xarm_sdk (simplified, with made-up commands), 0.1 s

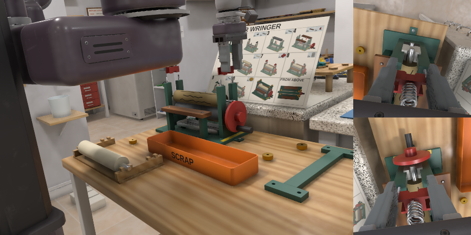R 495 -83 227, 0 0 -100, -99 17 0, 43. L 545 207 228, -1 -1 -100, 99 -17 -1, 43. Base. Camera -281 -523 324, 73 63 -26, 63 -77 -10
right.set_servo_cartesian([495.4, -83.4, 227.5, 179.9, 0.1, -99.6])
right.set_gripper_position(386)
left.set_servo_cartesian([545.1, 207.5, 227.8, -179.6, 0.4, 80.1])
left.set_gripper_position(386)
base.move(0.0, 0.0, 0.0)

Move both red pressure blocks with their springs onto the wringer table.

right.set_servo_cartesian([495.1, -85.1, 231.0, 179.9, 0.1, -99.6])
right.set_gripper_position(297)
left.set_servo_cartesian([543.4, 207.9, 231.7, -179.5, 0.5, 80.4])
left.set_gripper_position(297)
